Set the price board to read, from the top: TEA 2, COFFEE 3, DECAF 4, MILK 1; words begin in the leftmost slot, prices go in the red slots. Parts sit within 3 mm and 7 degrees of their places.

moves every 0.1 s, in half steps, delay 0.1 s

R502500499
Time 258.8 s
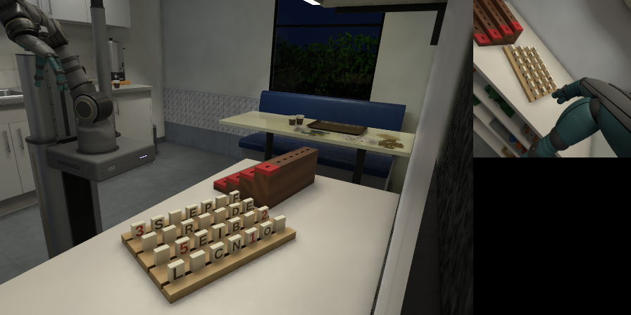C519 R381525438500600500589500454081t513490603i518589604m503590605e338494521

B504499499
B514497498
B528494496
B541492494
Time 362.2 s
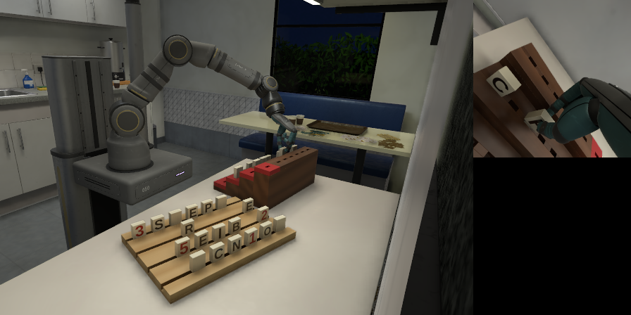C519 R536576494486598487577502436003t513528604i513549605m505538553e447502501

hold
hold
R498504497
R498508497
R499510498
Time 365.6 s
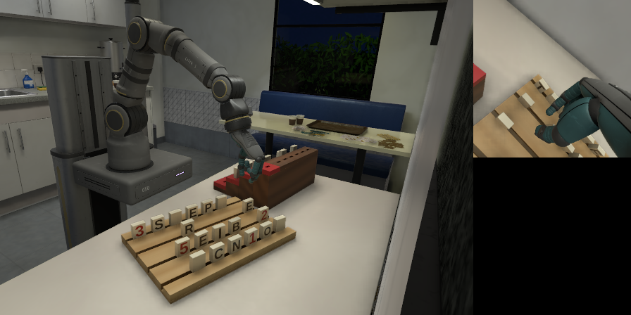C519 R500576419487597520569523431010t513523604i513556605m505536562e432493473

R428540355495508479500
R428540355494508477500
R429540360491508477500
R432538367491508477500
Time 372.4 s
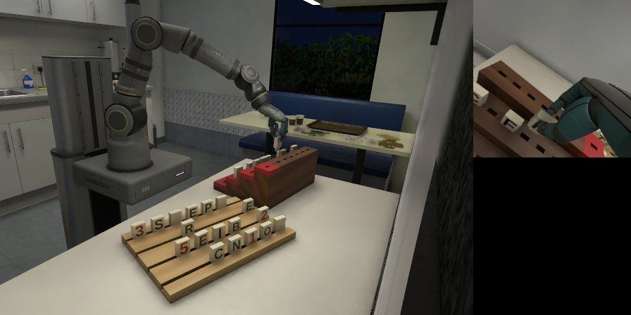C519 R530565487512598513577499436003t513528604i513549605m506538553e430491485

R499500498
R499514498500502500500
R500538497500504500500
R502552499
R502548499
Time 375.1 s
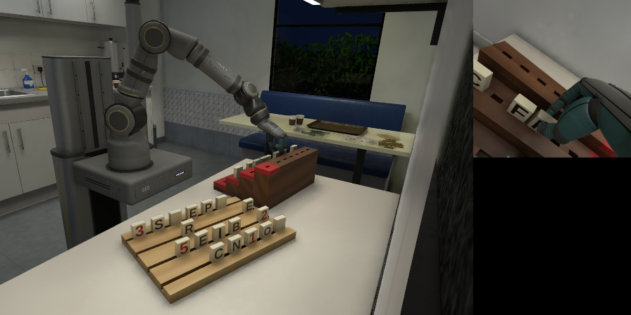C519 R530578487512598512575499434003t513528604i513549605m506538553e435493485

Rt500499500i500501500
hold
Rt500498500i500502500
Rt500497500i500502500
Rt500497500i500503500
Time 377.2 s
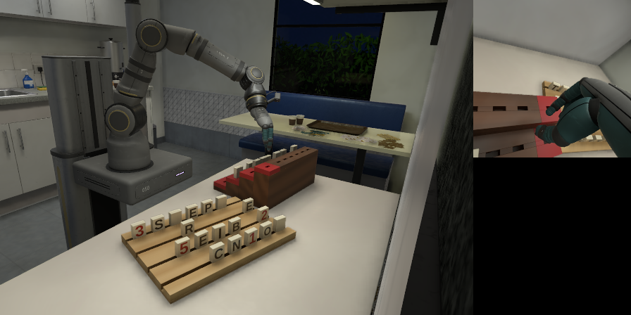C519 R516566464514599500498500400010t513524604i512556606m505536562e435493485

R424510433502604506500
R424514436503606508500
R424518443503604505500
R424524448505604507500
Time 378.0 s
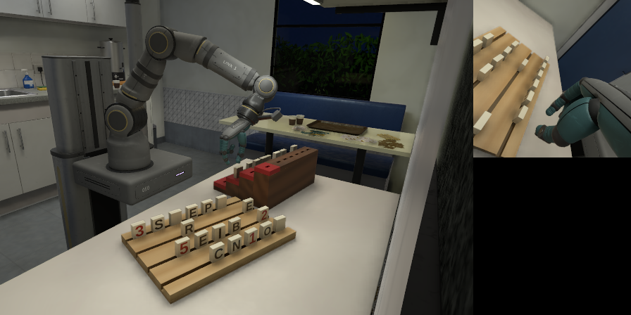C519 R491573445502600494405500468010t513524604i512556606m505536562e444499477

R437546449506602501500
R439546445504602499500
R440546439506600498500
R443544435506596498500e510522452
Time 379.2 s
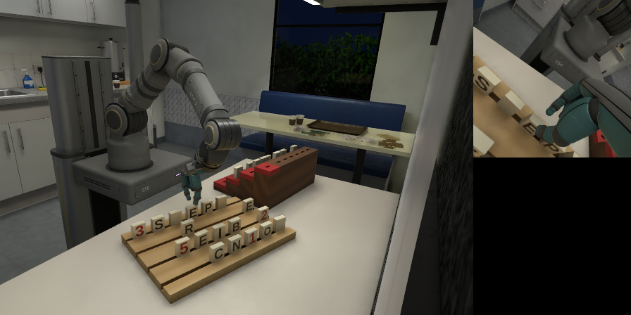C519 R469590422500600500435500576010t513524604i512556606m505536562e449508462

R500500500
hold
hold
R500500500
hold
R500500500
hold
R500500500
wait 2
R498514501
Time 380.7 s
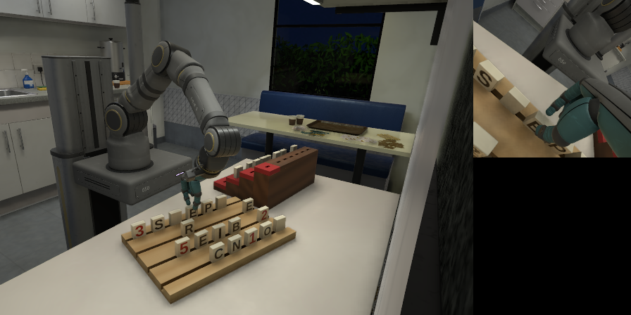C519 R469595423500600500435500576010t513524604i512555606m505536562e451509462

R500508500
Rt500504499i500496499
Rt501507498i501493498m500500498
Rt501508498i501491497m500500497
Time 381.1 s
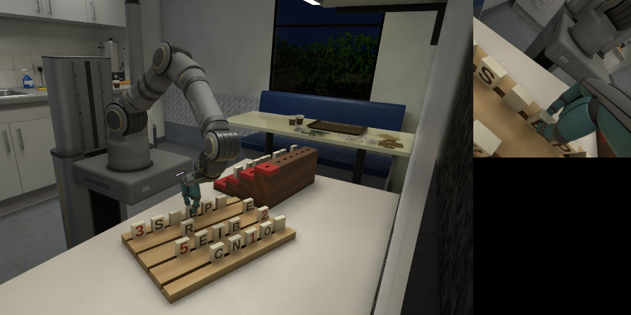C519 R469596423500600500435500576003t513527604i513550605m505537562e451510461

R500498497
R500494497i501493498m500500497
R500486497
R500468500m500500497
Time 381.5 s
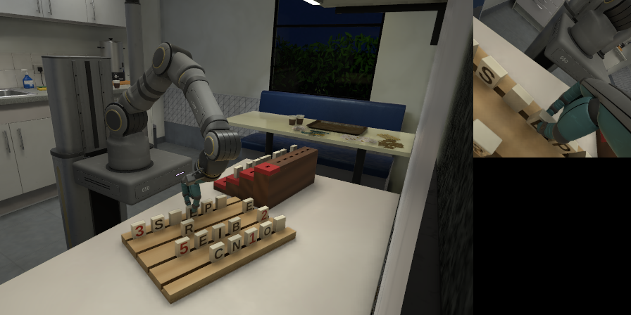C519 R469595423500600500435500576003t513528604i513549605m505537558e451510461

R500448500
R503426505500490500500
R507412510500474500500i501494498m500500498
R513410518500452500500
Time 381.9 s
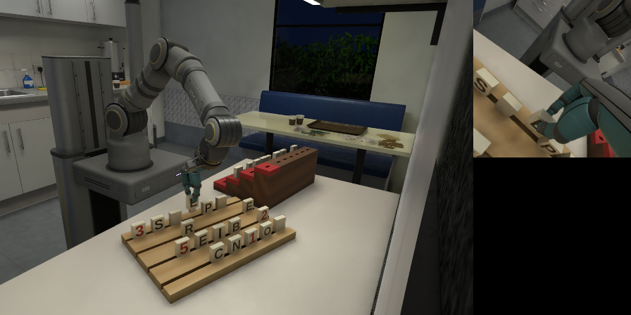C519 R469585423500600500431500573003t513528604i513549605m505537556e448506464

R520418525500434500500t500506498m500500498
R529432528501418502500m500501498
R536442531501406502500
R545452532501398502500
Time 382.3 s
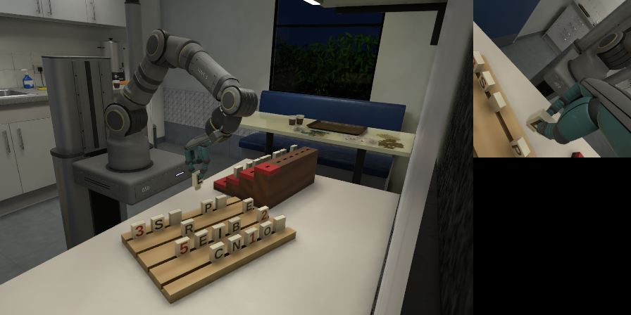C519 R474572428500600500407500537003t513528604i513549605m505538554e445501471

R548458534500396500500
R554464535500396500500t501507498m500500499
R557468536500396500500
R564472539500396500500
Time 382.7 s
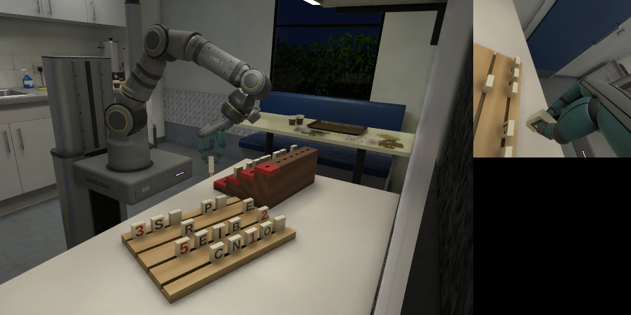C519 R482565434500600500403500477003t513528604i513549605m505538553e441497478

R568476541500396500500
R571480546500396500500
R572482550499396498500
R575484558499396498500
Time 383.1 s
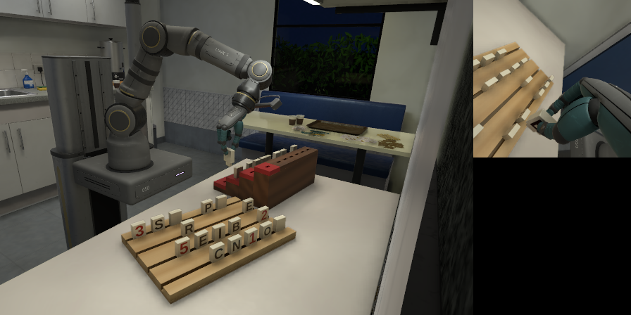C519 R494562442500600500434500425003t513528604i513549605m505538553e437494483

R575486562499396498500
R577488571500396500500
R574490575500396500500
R573492583500396500500
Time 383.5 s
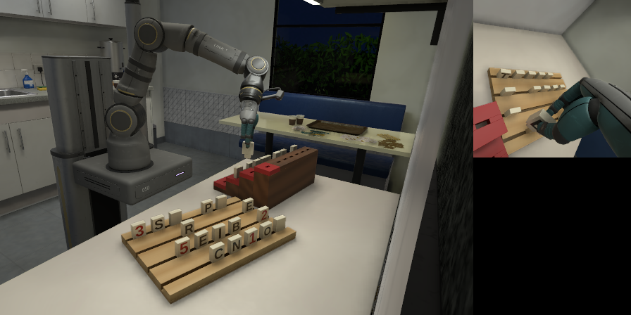C519 R507560453500600500490500401003t513528604i513549605m505538553e432492486

R568496587500398500500
R563500593502400499500
R555506593502404499500
R546510583500416497500
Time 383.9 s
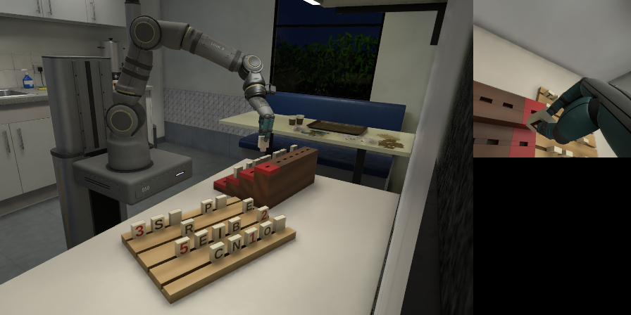C519 R518560469499600500547500412003t513528604i513549605m505538553e428491487

R535518571500430497500
R523528550502450499500
R514534534502466499500
R507526517
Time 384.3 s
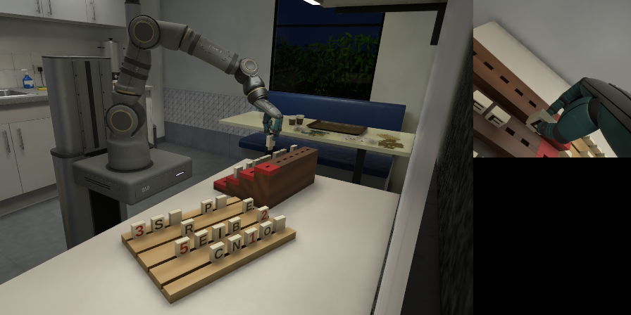C519 R523564479500600500574499433003t513528604i513549605m505538553e428491488

hold
hold
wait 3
R499500496
R499498496
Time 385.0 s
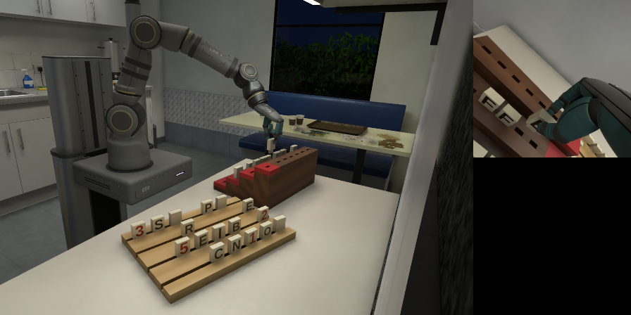C519 R524565480501600500576499435003t513528604i513549605m505538553e428491488

hold
R499498496
hold
hold
R500524497
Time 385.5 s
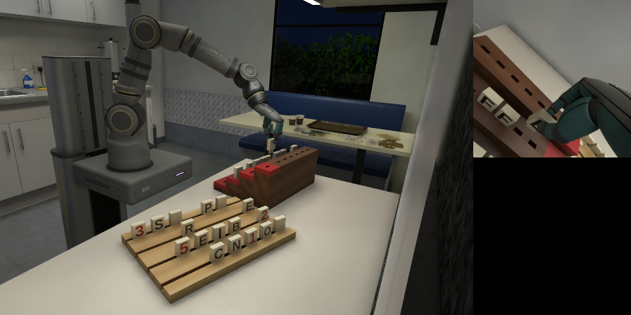C519 R524565480501600500576499435003t513528604i513549605m505538553e428491488

R500546497
R500554497
R500544497502500499500
R499528498
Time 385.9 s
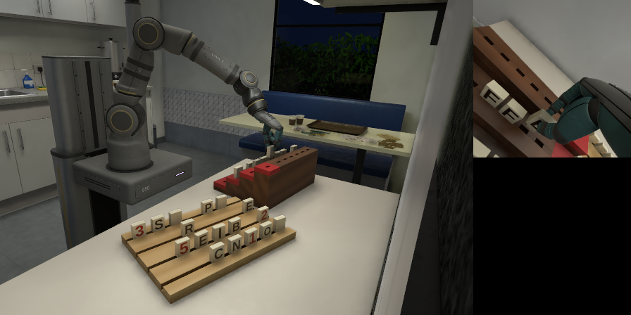C519 R524573480501600500576499435003t513528604i513549605m505538553e431492488

R500518500
R499514498
R500512497
R500508497
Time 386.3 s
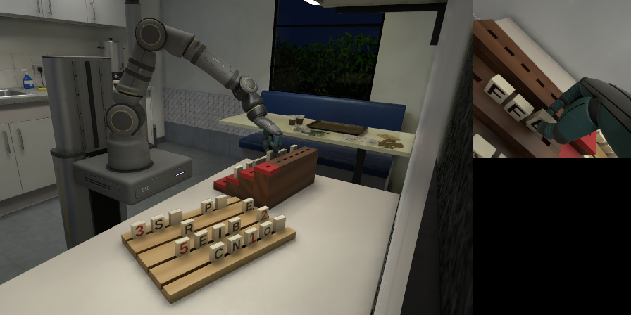C519 R524576480501600500576499435003t513528604i513549605m505538553e432492488

hold
hold
hold
R499504498
R499510498
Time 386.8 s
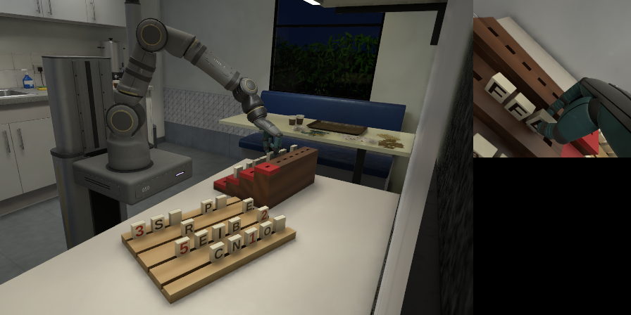C519 R524576480501600500576499435003t513528604i513549605m505538553e433492488

R499512498
R499508498t501505499i501495499
Rt500502500i500498500
Rt500499500i500501500
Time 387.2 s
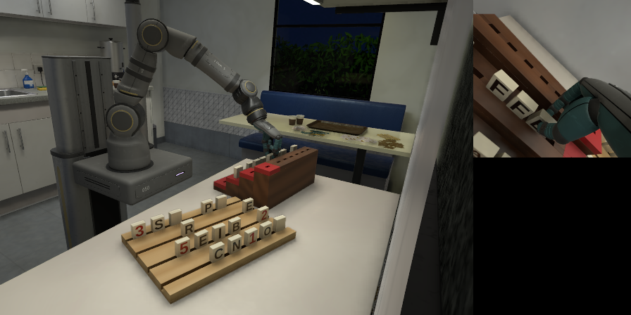C519 R524578480501600500576499435003t513528604i513549605m505538553e433492488

Rt500499500
Rt500498500i500502500
Rt500497500i500503500
hold
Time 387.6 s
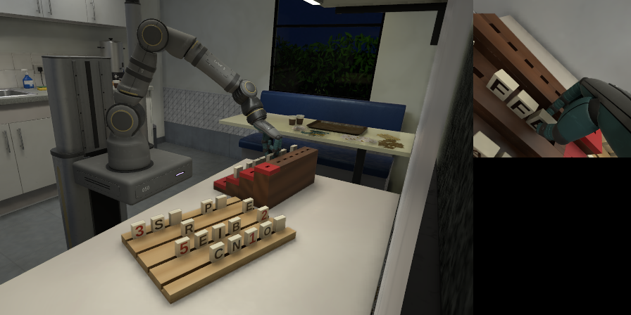C519 R524578480501600500576499435007t513526604i513552606m505538553e433492488

Ri500503500m500500502
Rm500500503
Rt500499500i499502500m500500504
R499496498m500499506
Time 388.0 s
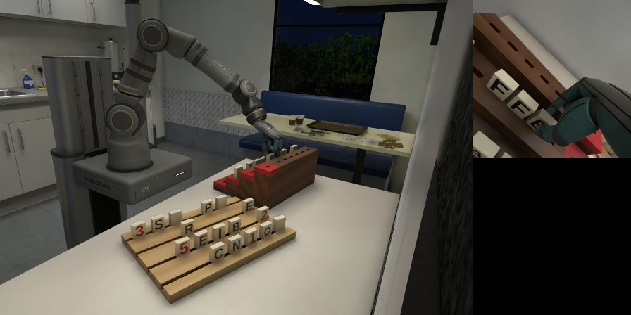C519 R524578480501600500576499435010t513524604i513555606m505538555e433492488

R499478498m500499505
R498458497
R494446485498500504500m500500503
R487448468495502506500
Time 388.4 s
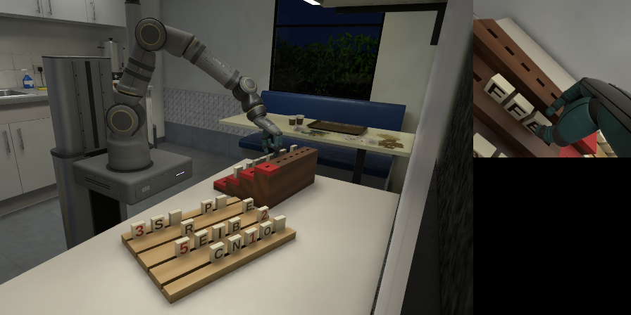C519 R523573479501600500576499435010t513523604i512555606m505537560e431491488

R473460443491504509500
R461472423486508512500
R445484404483510514500
R433496393479512519500
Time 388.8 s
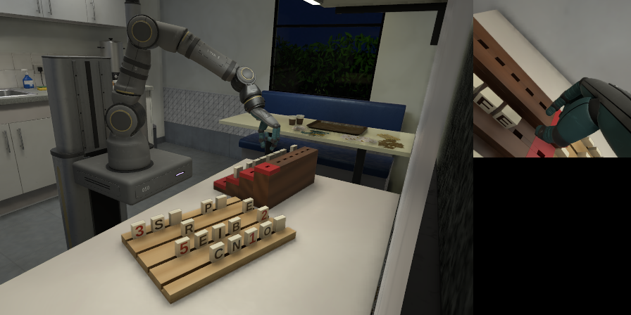C519 R517567468495600494574500433010t513523604i512555606m505537562e426490486

R422514391481512521500
R414532394479512522500
R409556405479512522500
R408576413479512522500
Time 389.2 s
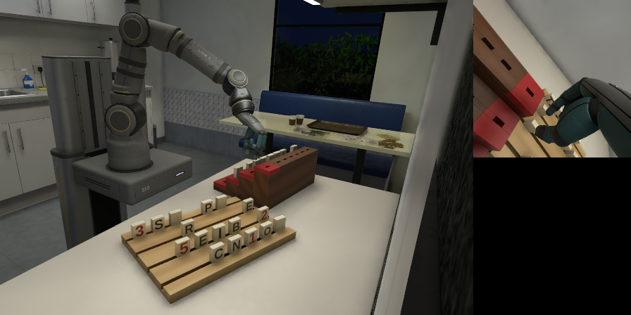C519 R503571450482597482569500428010t513523604i512555606m505537562e422489485

R416590429482510520500
R428592446485508518500
R448576463489506512500
R462556478494504509500
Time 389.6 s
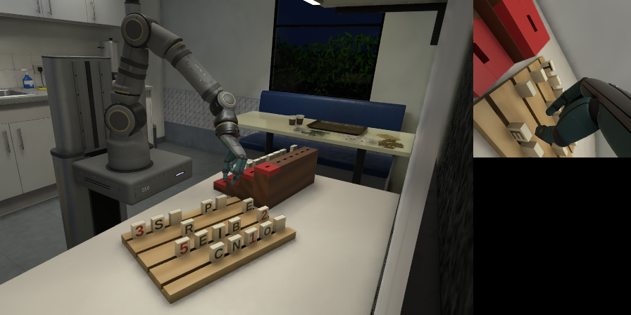C519 R490586439471592475565500424010t513523604i512555606m505537562e427490483

R479530488
hold
hold
hold
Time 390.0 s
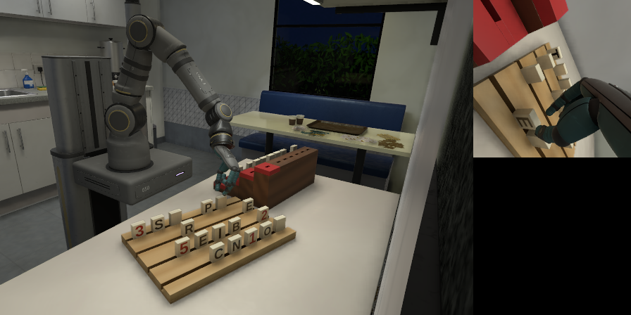C519 R487590438469591474564500424010t513523604i512555606m505537562e429491483

hold
hold
R502500499
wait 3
R502514499500502500500
R502528499500504500500
R502534499
R499530498t500502500i500496500
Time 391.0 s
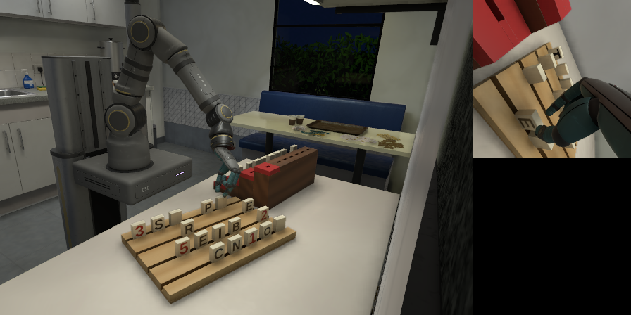C519 R487593438468591474563500423010t513523604i512555606m505537562e432492483

R499518498t500504500i501495500
Rt500504500
Rt500502500i500498499
Rt500503499i500495498
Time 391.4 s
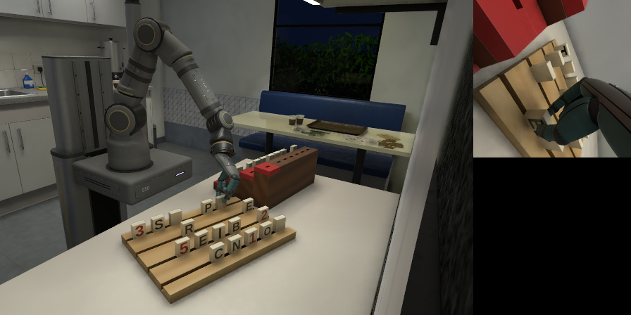C519 R487596438468591475563500422005t513526604i513551606m505537562e434493483

Rt501507498i501491497m500500497
hold
hold
Rm500500497
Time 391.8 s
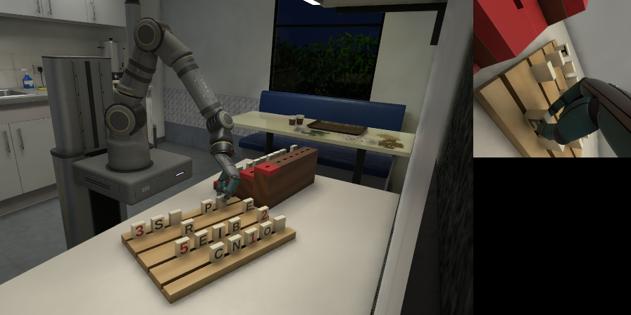C519 R487596438468591475563500422003t513527604i513548605m506537559e434493483

R499496498t501507498
R499488498m500500497
R499470498
R503450500
R509426509500498500500m500500498
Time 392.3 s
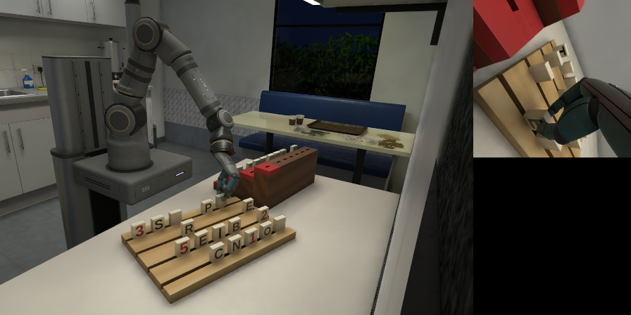C519 R487593438468591475563500422003t513527604i513549605m506537556e431491483

R519410521500496500500
R534402538500494500500
R548404554499492498500m500500498
R560418568497490500500
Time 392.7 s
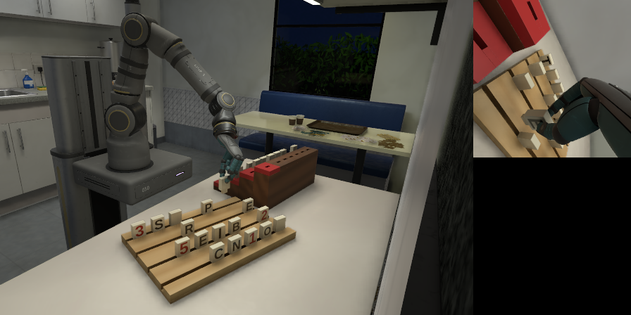C519 R491578442469591474565500424003t513527604i513549605m506537555e423489484

R569434578497486500500
R574452585500486500500
R575466587500486500500
R573478583500486500500
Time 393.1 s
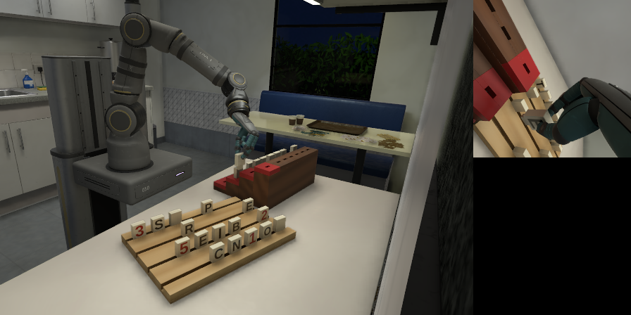C519 R503567455472591470570499429003t513527604i513549605m506537553e426490486

R569488581500486500500
R561494570499488498500
R549498556499490498500
R535500539
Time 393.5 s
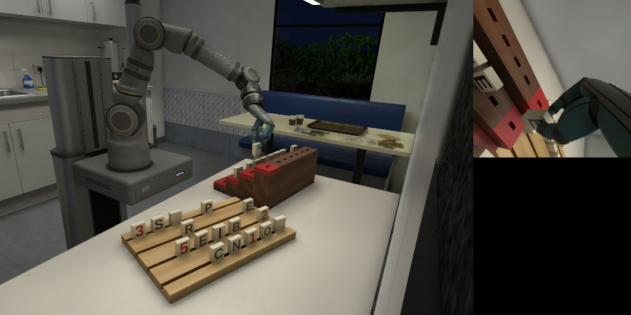C519 R514565469474591468576499434003t513527604i513549605m506537553e433492489

R524500524502496499500
R514500512
hold
hold
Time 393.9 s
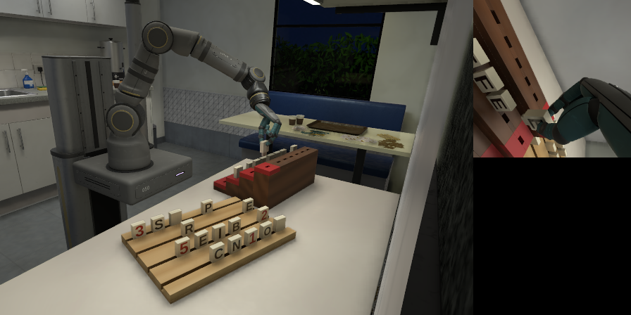C519 R518565473475591468577498436003t513527604i513549605m506537553e436494490

hold
hold
hold
R498500497
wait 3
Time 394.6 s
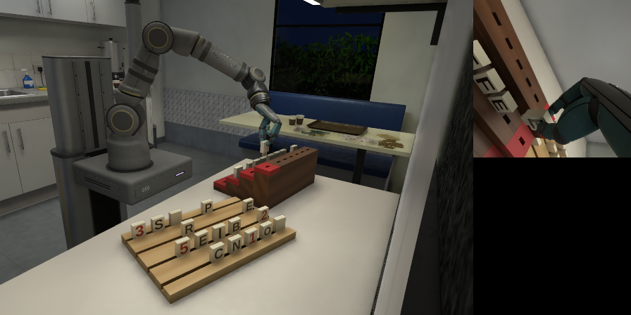C519 R518565473475591468577498436003t513527604i513549605m506537553e436494490

R499524496501502502500
R501546494502506503500
R501554494
R502542496501504502500
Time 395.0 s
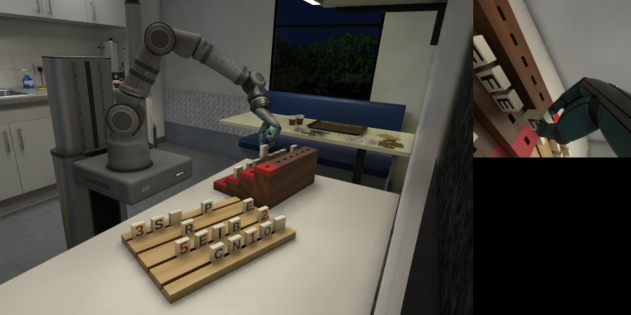C519 R518571473473591469576500434003t513527604i513549605m506537553e439495490

R500526497
R499518498
R499514498
R499512498
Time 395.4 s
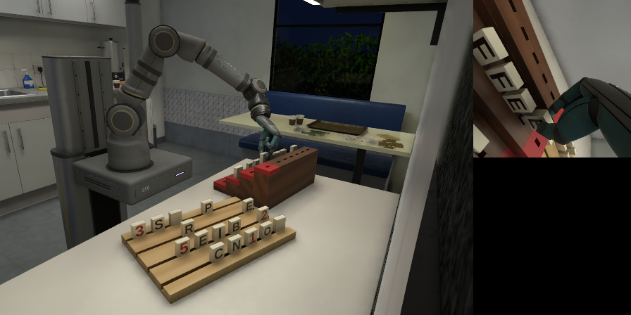C519 R518575473473591469575500434003t513527604i513549605m506537553e440496490

hold
hold
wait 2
R499506498
R500510500
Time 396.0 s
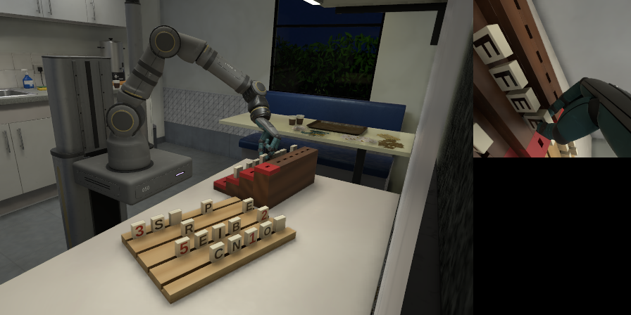C519 R518576473473591469575500434003t513527604i513549605m506537553e441496490

R500512500
Rt500505499i501496499m500501500
R499502498t500502500i500498500m500501500
Rt500499500i500501500m500499500
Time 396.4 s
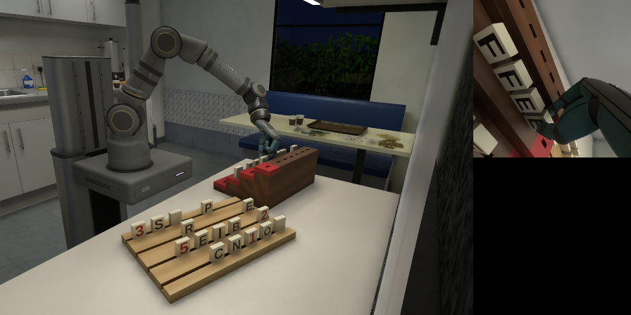C519 R518578473473591469575500434003t513527604i513549605m506537553e441497491

Rt500499500m500499500
R499500498t500498500i500502500
Rt500498500i500502500
hold
hold
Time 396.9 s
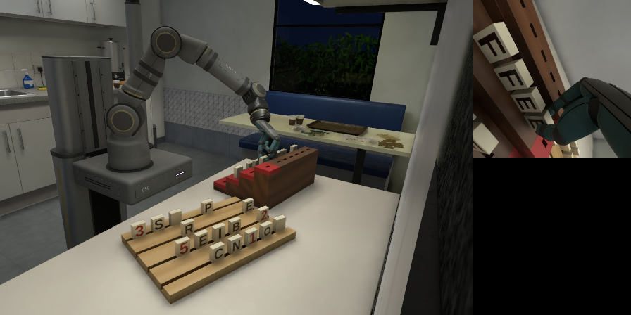C519 R518578473473591469575500434007t513525604i513552605m506537553e441497491

Ri499502500m500499503
Rt500499500i499503500m500500506
R499496498m500500505
R499478498i500502500
R498460497500502500500m500500502
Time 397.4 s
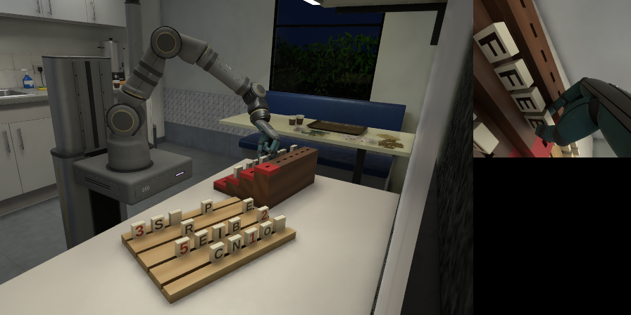C519 R518578473473591469575500434009t512524604i513555605m506536558e441496491

R491454487502512499500
R478462476503526498500m499500502
R463474458505546497500
R449486445505566494500m500500502
